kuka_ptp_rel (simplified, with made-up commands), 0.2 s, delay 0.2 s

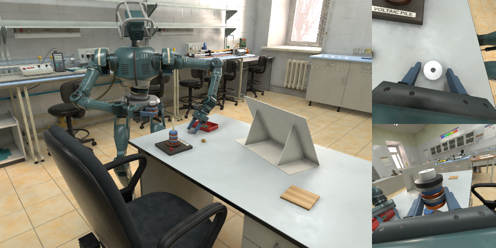R joints 51 21 -69 84 -37 9 -89, 554 106 208, 42 91 0, 91 -42 0, 45. L joints 55 86 -96 105 125 -35 -83, 345 335 19, 20 -58 -79, -94 -34 1, 63. Torso joints 374. Base. Camera 1824 99 618, -93 12 -35, 13 99 0

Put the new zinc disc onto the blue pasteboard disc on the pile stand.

R: GRIP(35.6)
L: PTP_REL {A1 -0.20, A2 -0.07, A3 -0.04, A4 0.07, A5 0.08, A6 0.41, A7 -0.24}
L: GRIP(21.4)
